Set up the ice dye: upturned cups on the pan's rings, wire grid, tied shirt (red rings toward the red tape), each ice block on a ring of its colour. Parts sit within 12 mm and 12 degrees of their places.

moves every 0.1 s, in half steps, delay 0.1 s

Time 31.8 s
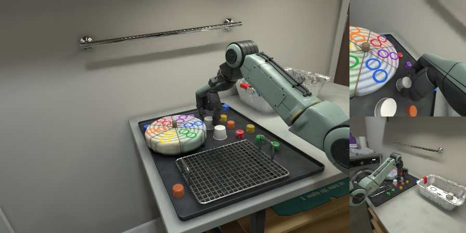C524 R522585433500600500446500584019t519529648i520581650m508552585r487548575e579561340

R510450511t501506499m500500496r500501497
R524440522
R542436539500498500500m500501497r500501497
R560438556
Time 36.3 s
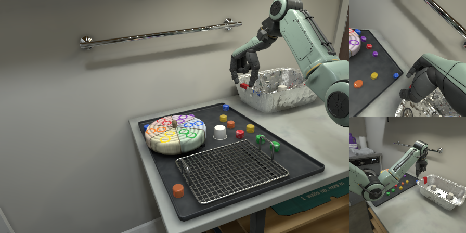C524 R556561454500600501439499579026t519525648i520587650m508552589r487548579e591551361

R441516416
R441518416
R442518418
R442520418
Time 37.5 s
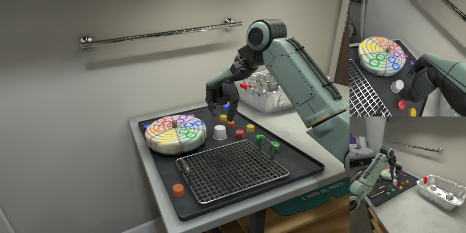C524 R529572414500600500439500579026t519525648i520587650m508552589r487548579e584566332

hold
R494522502
R490544503
R492552501
R497548499t500501500i500497500
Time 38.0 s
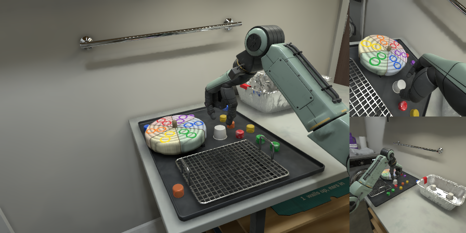C524 R528577414500600499439500579026t519525648i520587650m508552589r487548579e585566330

R500536500t500505500i500494500
R501520502
Rt500504500i500494500
R500502500t500499500i500498499
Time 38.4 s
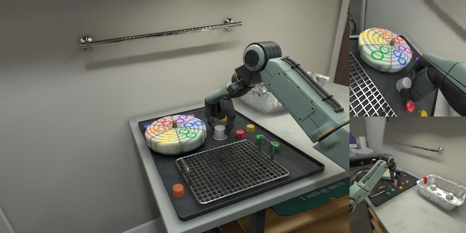C524 R527585414500600500439500579020t519528649i520583650m508552589r487548579e586568327

Rt500503500i501495499m500500499r500500499
Rt500506499i501493498m500500496r500500496
hold
Rt501507499m500500496r500500496
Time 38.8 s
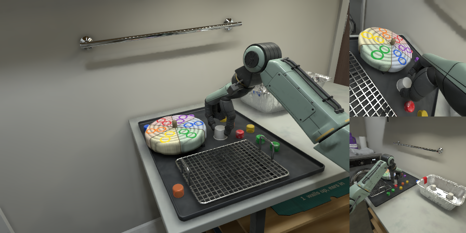C524 R527585414500600500439500579019t519528649i520581650m508552587r487549577e586568327

R500498500m500500496r500500497
R502486499m500500496r500500497
R505472503m500500496r500501497
R514460512500498500500
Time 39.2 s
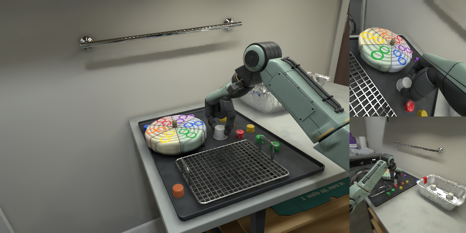C524 R527584414500600500439500579019t520529649i520581650m508552582r487549573e586567327

R529452524500494500500m500501497r500501497
R546448540500490500500
R560452550500490500500
R567456556500490500500
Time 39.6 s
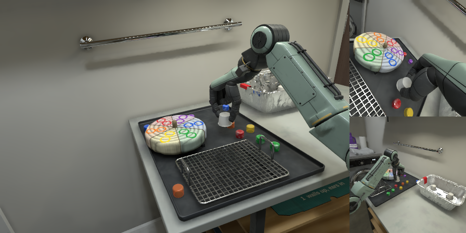C524 R534574419500600500435500576019t520529649i520581650m508553579r487550570e586565334

R569458558500490500500
R571462557499490498500
R571466557499488498500
R572466559500488500500
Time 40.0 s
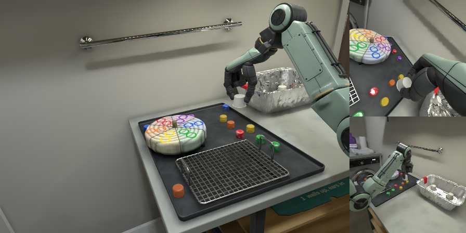C524 R549565432500600500430500571019t520529649i520581650m508553578r487550570e590560347

R572468559500490500500
R572470559500490500500i501494499r500501500
R574472560502490499500
R574478560502490499500
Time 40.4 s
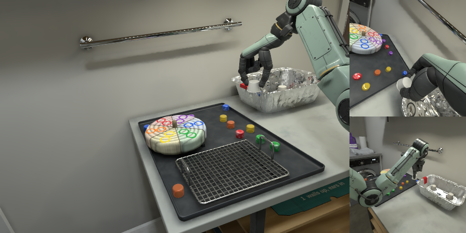C524 R565558445499600500423500564019t520529649i520581650m508553578r487550569e597552361

R572484559500490500500
R568494556500490500500
R560506550502490499500
R540520533502492499500
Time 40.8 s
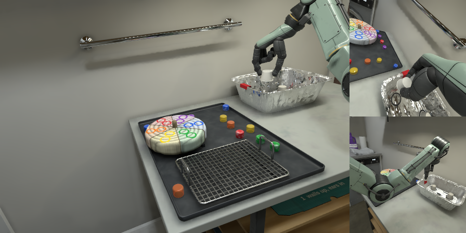C524 R583555460499600500418500557019t520529649i520581650m508553578r487551570e607540374

R523526518502494499500
R509518508
hold
R499502498
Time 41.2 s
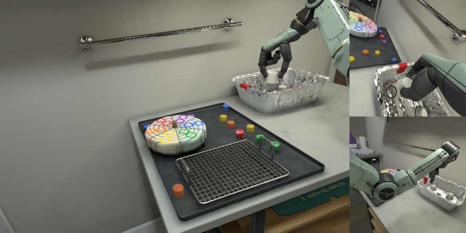C524 R587559464499600500416500554019t520529649i520581650m508553578r487551570e609539375

R499500498500500500500
R500500500
hold
hold
